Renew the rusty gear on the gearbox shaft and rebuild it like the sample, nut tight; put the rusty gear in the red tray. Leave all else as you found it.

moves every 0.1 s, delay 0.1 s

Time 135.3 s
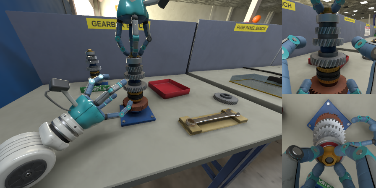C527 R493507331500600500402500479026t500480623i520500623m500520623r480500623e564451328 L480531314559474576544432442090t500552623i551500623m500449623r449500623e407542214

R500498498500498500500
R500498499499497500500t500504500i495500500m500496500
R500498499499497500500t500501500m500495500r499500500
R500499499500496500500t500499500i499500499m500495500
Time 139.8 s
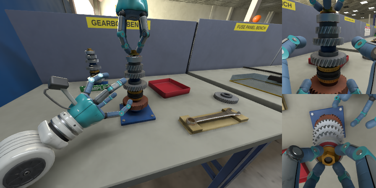C528 R493505330500600500431500573024t500480623i521500624m500517623r482500623e564464330 L480530314559474576544432442090t500552623i551500623m500449623r449500623e407543214

R500501499500561499500t500499500i500500499
R500499500500561500500m500502500
R501498499500561500500m500502500r499500500
R501498499500561500500e501493499
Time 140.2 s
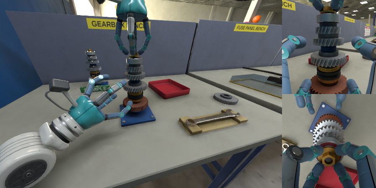C527 R493506330500600500525500597027t500479623i521500623m500520623r480500623e564464330 L480531314559474576544432442090t500552623i551500623m500449623r449500623e407542214

R500498499500561499500r499500500
R500499499500560499500
R500498500500561500500
R501499500500561500500
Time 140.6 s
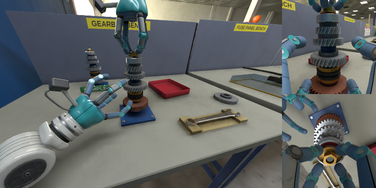C527 R493505330500600500591500540029t500479623i521500623m500521623r479500623e564461330 L480531314559474576544432442090t500552623i551500623m500449623r449500623e407542214

R501499499500561500500
R500499499500560499500
R500498499500561499500e501490498
R500498499500561500500
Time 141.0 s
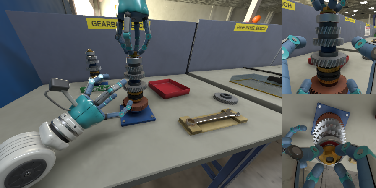C527 R493505330500600500589500454029t500479623i521500623m500521623r479500623e564458329 L480531314559474576544432442090t500552623i551500623m500449623r449500623e407542214

R501498499500561500500
R501499499500560500500
R500499499500561499500
R500498499500561499500
